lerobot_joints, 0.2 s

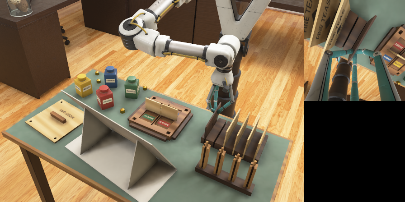R joints 67 25 -88 116 -112 92 7, 324 17 896, 0 0 -100, -13 -99 0, 0, tips 0 -9 199, 4 4 198, -3 4 199. Torso joints 438. Base. Camera 1285 149 1691, -71 -32 -62, -41 91 0
{"j1.pos": 67.5, "j2.pos": 25.2, "j3.pos": -87.9, "j4.pos": 115.8, "j5.pos": -112.4, "j6.pos": 92.1, "j7.pos": 7.3, "grip.pos": 0, "thumb_x.pos": 0.0, "thumb_y.pos": -8.8, "thumb_z.pos": 198.6, "index_x.pos": 4.3, "index_y.pos": 3.7, "index_z.pos": 198.4, "middle_x.pos": -3.5, "middle_y.pos": 3.7, "middle_z.pos": 198.6, "t1.pos": 438.4, "forward.pos": 0.0, "left.pos": 0.0, "turn_left.pos": 0.0}

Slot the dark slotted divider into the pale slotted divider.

{"j1.pos": 71.3, "j2.pos": 31.8, "j3.pos": -85.5, "j4.pos": 121.7, "j5.pos": -107.1, "j6.pos": 93.7, "j7.pos": 6.0, "grip.pos": 11, "thumb_x.pos": 0.0, "thumb_y.pos": 9.2, "thumb_z.pos": 191.4, "index_x.pos": -16.7, "index_y.pos": -10.0, "index_z.pos": 188.1, "middle_x.pos": 17.7, "middle_y.pos": -10.2, "middle_z.pos": 187.2, "t1.pos": 438.6, "forward.pos": 0.0, "left.pos": -0.1, "turn_left.pos": 0.0}
